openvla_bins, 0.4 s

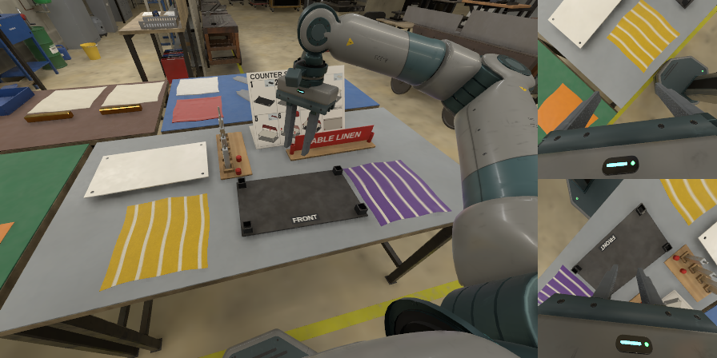R 75 -88 555, -5 73 69, -79 -45 42, 44. L -522 122 296, 15 44 89, 90 32 -31, 128. Base. Camera 554, 0 -70 -72

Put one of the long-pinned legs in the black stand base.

96 109 153 123 188 199 88 128 128 128 128 128 128 255 128 128 128
